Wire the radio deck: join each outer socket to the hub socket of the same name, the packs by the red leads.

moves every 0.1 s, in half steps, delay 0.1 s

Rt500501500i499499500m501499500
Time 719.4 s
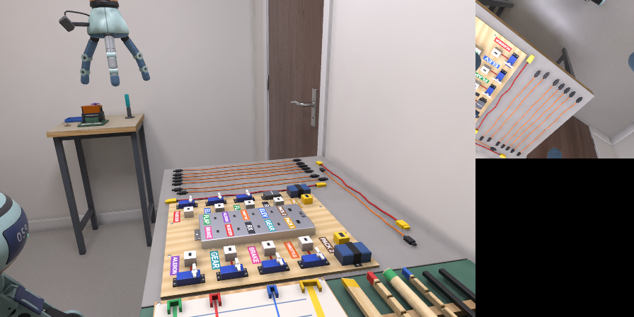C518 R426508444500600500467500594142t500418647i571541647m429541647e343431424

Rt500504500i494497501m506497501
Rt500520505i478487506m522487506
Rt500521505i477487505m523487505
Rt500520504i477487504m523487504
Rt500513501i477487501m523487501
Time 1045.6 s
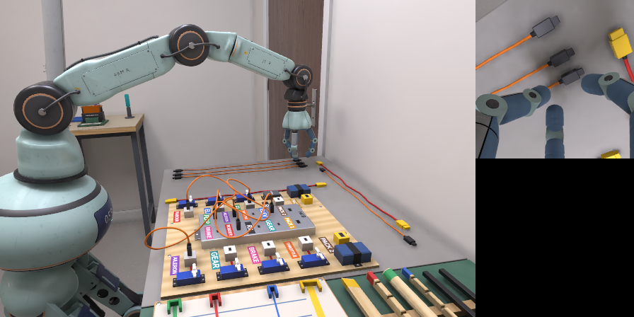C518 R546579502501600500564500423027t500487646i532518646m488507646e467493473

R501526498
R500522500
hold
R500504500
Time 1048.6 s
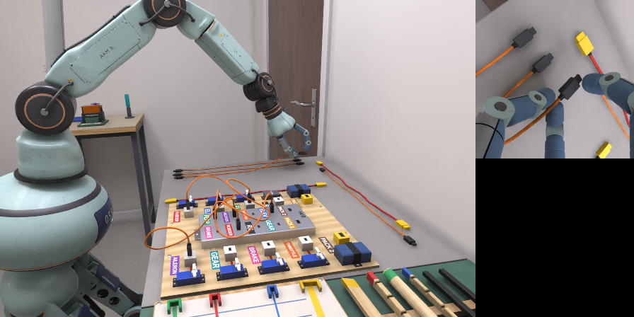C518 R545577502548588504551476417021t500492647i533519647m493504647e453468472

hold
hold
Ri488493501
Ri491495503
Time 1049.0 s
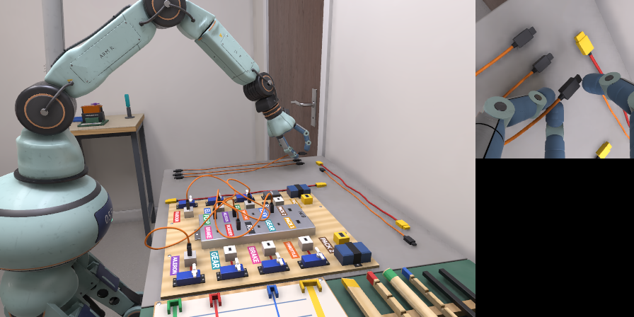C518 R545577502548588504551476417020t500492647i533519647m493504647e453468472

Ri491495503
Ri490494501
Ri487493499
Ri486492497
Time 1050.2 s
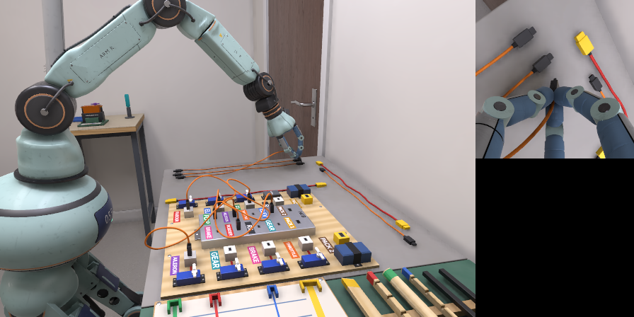C518 R545577502548588504551476417001t500490647i507503648m492504647e453468472

R503498497498502510500t500507496i491497493
R505498498498500521500
R504500500498500525500
R506500500497500529500
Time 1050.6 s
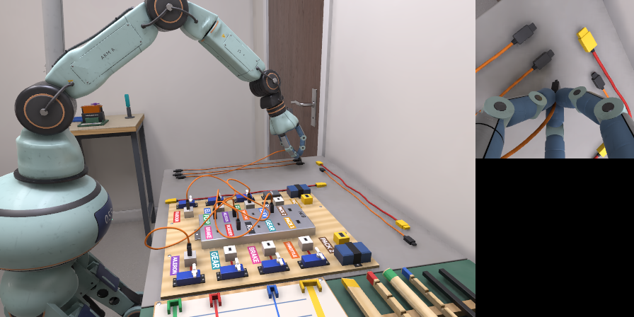C518 R545577501539592502552480417001t500492646i507505646m493505647e454470472

R509498499497500540500t500499501i500498501
R511500500497500551500i500497501m501498500
R509508499497500546500t500499502i499496501m502498499
R504518500497500529500i498496500m501499500
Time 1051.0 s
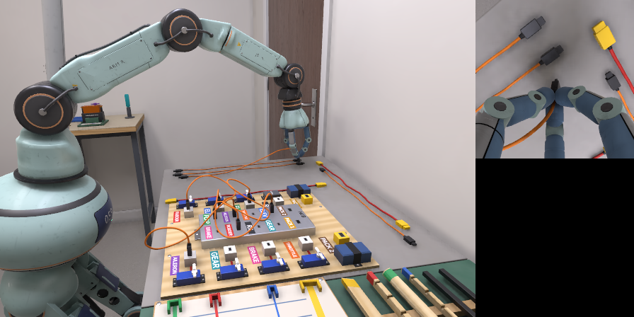C518 R546577502509600500556495417002t500491647i508504647m492504647e463483473

R502520501495500517500t500503500i498497499
R502516501491500511500t500504498i497498497
R502512501491500507500
Rt500502497i499501498
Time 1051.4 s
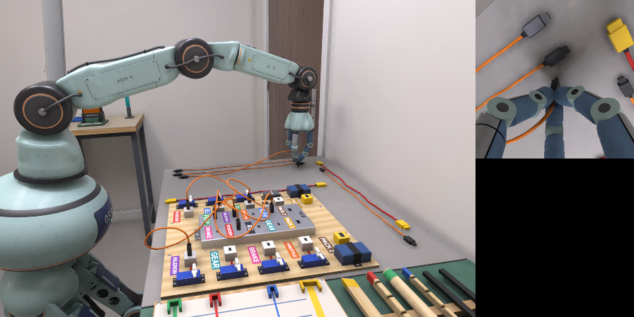C518 R546579502496600496557499418001t500491648i507504648m493504647e469500475

R501504498t500502496i499500497m500500499
R501498498i498500497
R501488498t500503497i497499497
R500478500t500503499i496498499m501500500
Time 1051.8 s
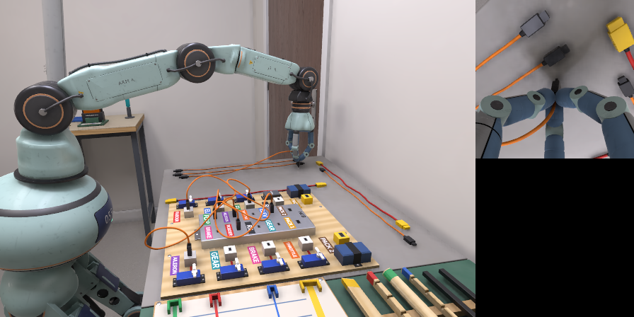C518 R546579501495600494557498418001t500492645i508505645m493504646e469503475

R500480500t500504501i496497500
R500490500
hold
Rt500499500i499497499
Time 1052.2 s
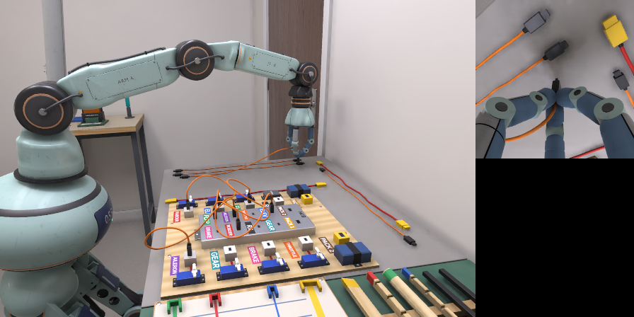C518 R546576501495600494557498418001t500493647i507506647m492505647e469501475

Ri499496499
R496480494t500498499i499494498
R492450482500498500500
R484426464500494500500t500501499i497495497
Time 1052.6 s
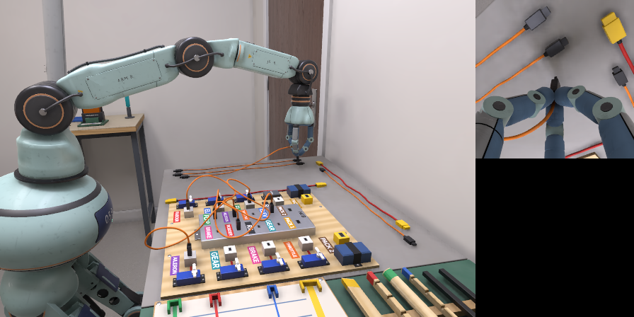C518 R546573501495600494557498418002t500490647i508503647m493504647e468499475

R477416445502490501500t500504499i497497498
R467428426503488499500t500506499i496499498
R458450412502484501500t500508499i495501499
R453470401502482501500t500504499i495501498
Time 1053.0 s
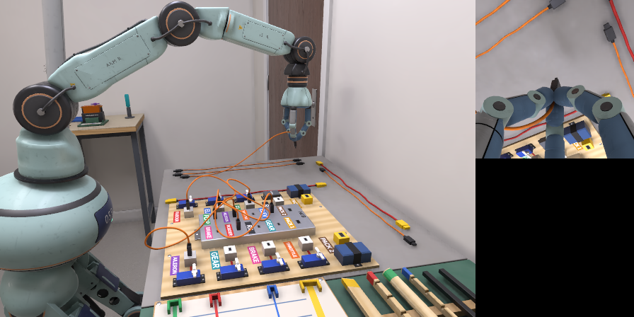C518 R540557487497600495563498423001t500491647i508503647m493504647e462480468

R455488398502482501500t500501500i494501498
R454496395502482501500i494499497
R452500394502482501500t500500499i495499497
R451500396503482499500t500500499i498499499m501499499
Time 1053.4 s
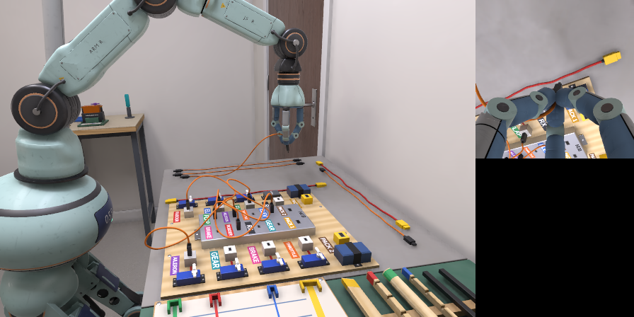C518 R530555465497600497573500432001t500492647i507505647m492505647e453463456

R453500397503482499500i500498499
R453498397500482500500i500498500
R451500396500482500500
R453504397500482500500
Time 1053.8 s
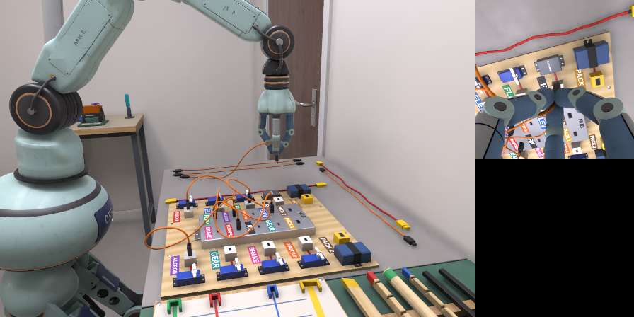C518 R520555442499600498582500443001t500491647i507504647m492504647e445454446

R453508397502482501500
R456526405503484499500
R460550413501486498500
R467564431500488500500
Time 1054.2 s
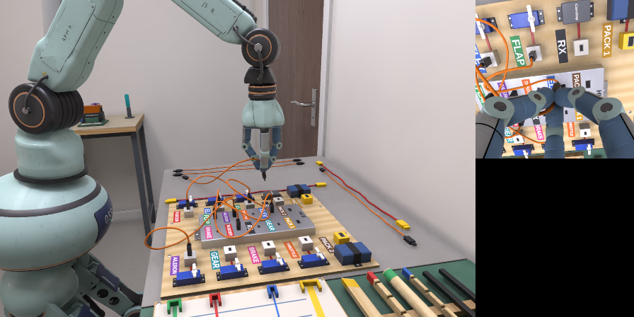C518 R510559421500600500589500454001t500491647i507504647m492504647e440450438

R479564455500492500500
R490548477498496499500
R497520492i500499499
hold
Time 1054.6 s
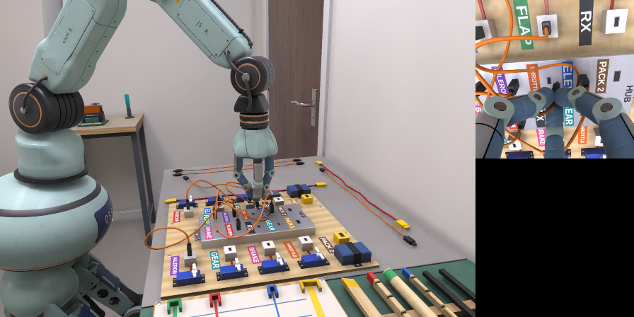C518 R507570412500600501591500458001t500491647i507504647m492504647e443453432

Ri500498499
Ri500499500
R500500500
R497502501i499500500
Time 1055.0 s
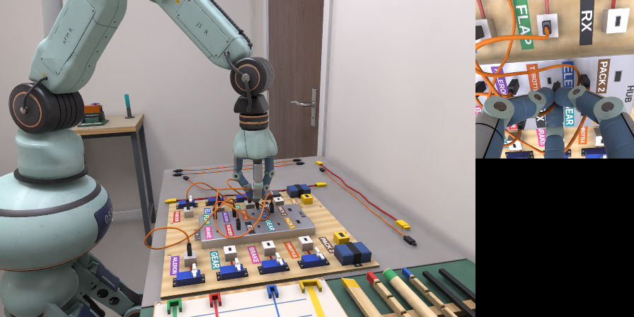C518 R506571412500600500591500458002t500491647i508504646m492504647e443453432

R488506502
R482508501
R486508498i498500500
R495508496
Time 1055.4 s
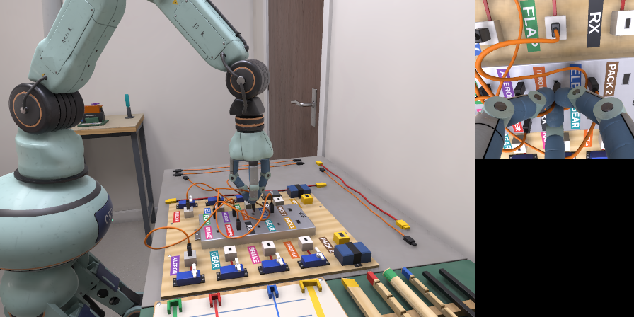C518 R504572412500600500591500458002t500491647i507504647m492505647e442453433

R500508496
R501508496i498499500
R501508496i499499500
R501510496
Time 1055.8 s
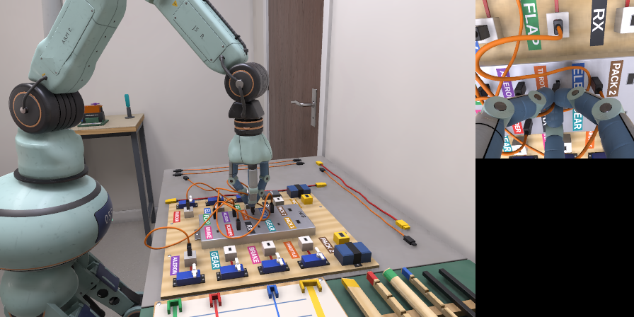C518 R504573411500600500591500458001t500491647i506504647m492504647e443453432

Rm503499499
Ri501501500m504499499
Rt500502499i501502500m506499499
Rt500503499i501503500
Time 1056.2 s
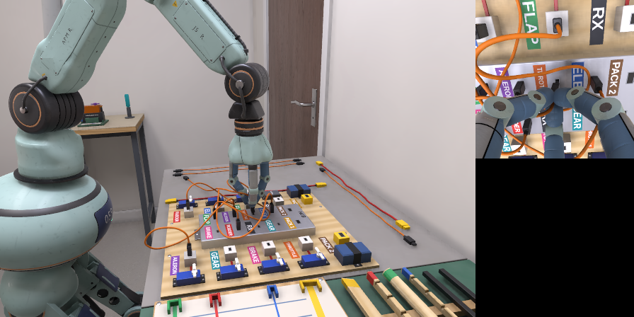C518 R504574411501600500591500458001t500491647i507503646m492504647e443453432

R498506499t500504499m507500498
R498500499t500501500i499499500m500501500
R498494499i497497500m497500500
R499494502
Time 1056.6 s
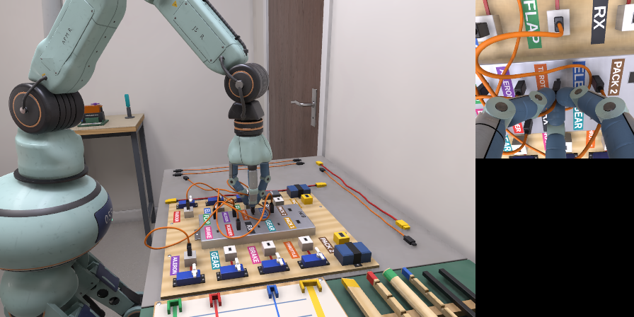C518 R504574411500600500591500458001t500492647i508506647m494505647e443453432

Ri496496499m499499500
R501502503i496497498
R502506501i496497497m501500500
R502508501i496498496
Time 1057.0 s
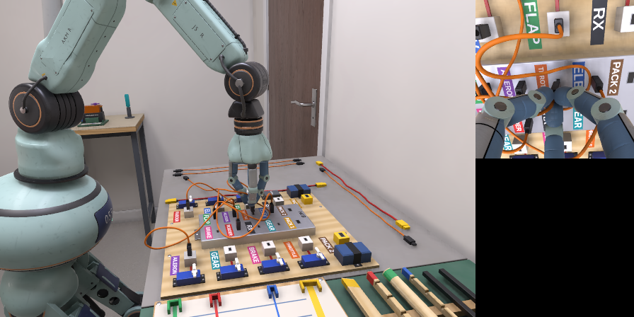C518 R504573411500600500591500458002t500490648i507504647m492504647e442453432

R500508500i495498495
R500506500
Rt500502499
Rm502499499
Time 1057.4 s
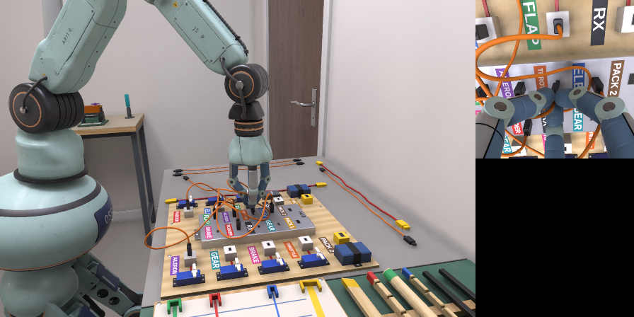C518 R504574411500600500591500458001t500491647i507505646m492504647e443454432

Rt500503498i494496498
Ri494495499m503499499
R503502503500506500500
R507504505500510500500t500505498i494495500m504499499
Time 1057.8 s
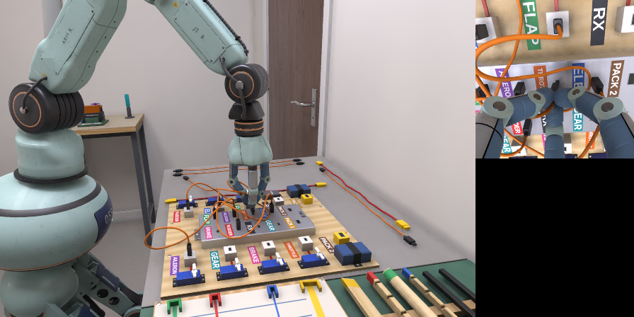C518 R504574411500600500591500458001t500490647i507503646m493504647e443454432

R507504505500508500500t500503499i500502500m501500500
R505506504500510500500t500505498i501504500m501501500
R503508503502524501500t500508497i501506499
R501508503502530501500t500509496i500502500m501501499
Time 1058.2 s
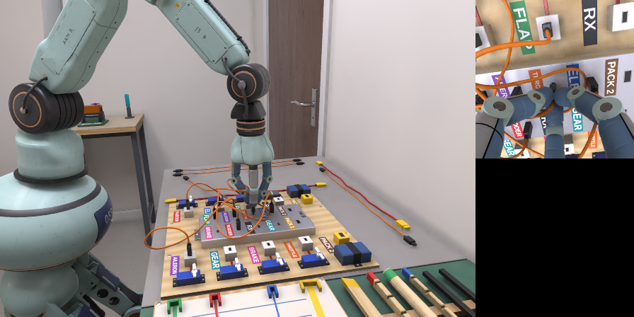C518 R505574412500600500587500450002t500491647i508505647m493504647e444454432

R500508500499504502500t500509496i499499500m501499499
R498508499499472502500t500507496m500496498
R498510499500456500500
R499512497500462500500
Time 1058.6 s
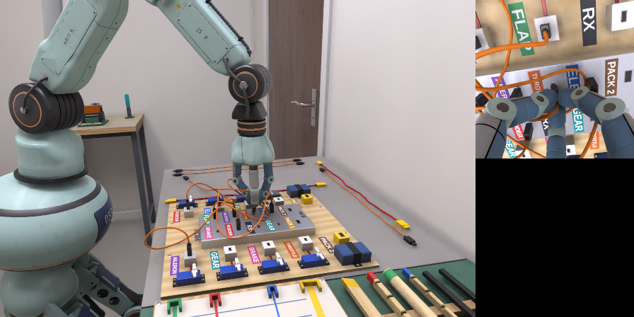C518 R505574412500600500589500454001t500494646i508507647m493506646e444454432

R499514497500492500500t500497501i499496500m501497501
R501518498500518500500t500495502i498494499m501496501
R501524498502522501500t500494503i497491499m502494502
R498528499501514503500i496492498m501494502
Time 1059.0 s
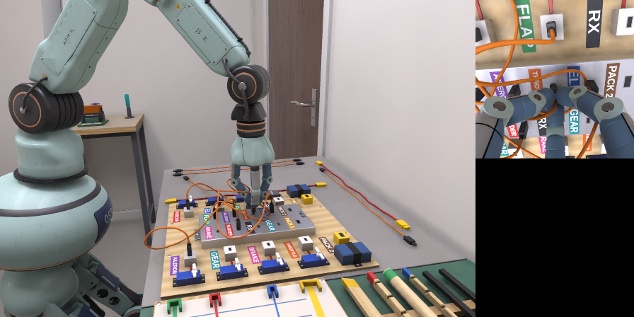C518 R505575412501600500590499456002t500491647i508504647m493504647e444454432

R498526499t500499501i494494497
Rt500503499i493497496m501498499
R499520502500500500500
R499514502
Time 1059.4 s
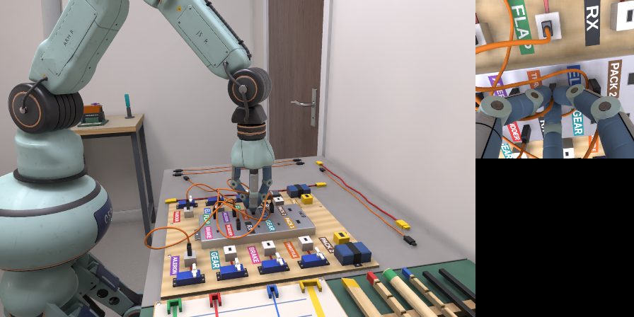C518 R505576411500600500588500453003t500488648i508502647m491503649e445455432

R499502502
R501492503
R501482503t500506498i498502499m503502496
R499476502t500509497i498504499m502505497
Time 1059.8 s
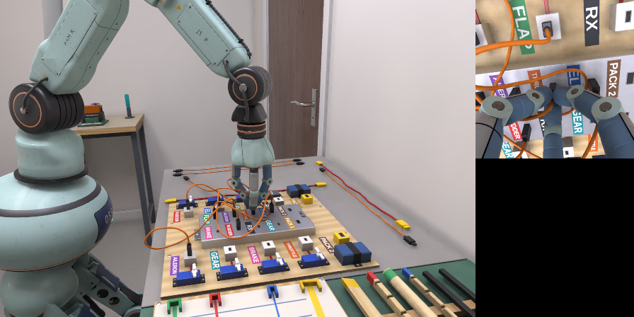C518 R505575412500600500588500453002t500489648i507502647m492502648e444455432

R499474502t500506498i500502500m502504497
R500480500t500502499i500499500m501500500
Rt500499500m501497500
R500494500
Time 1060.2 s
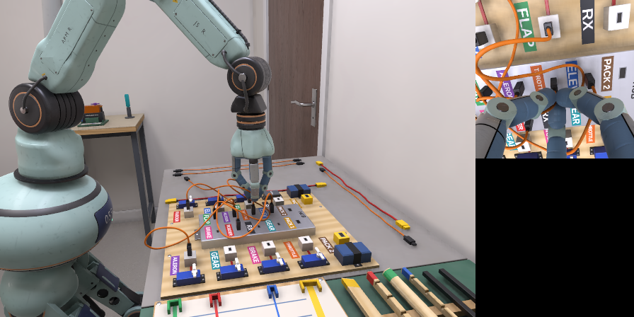C518 R505570412500600500588500453002t500492647i507505647m492507647e442453433

R500496500
hold
Rt500496499i510505499m496501499
hold
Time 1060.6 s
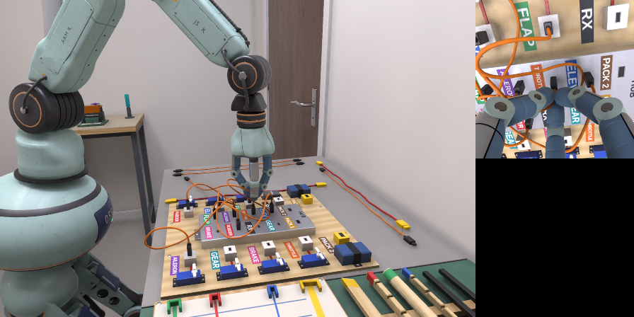C518 R505570412500600500588500453003t500491647i507504647m492506647e442452433

Ri509505499m497501500
R500502500i512507500
Rt500499500i513508501
Ri514508501
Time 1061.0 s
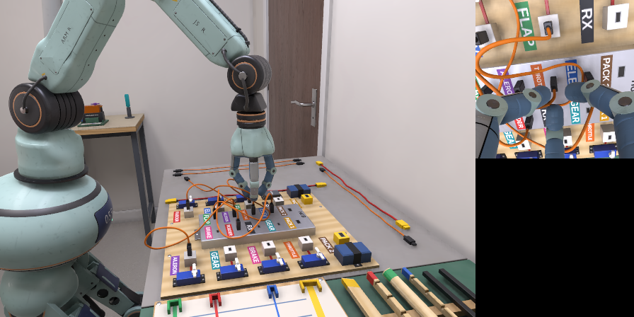C518 R505570412500600500588500453017t500487647i520511646m488507647e442452433

Ri511506501
Ri506504500
hold
hold
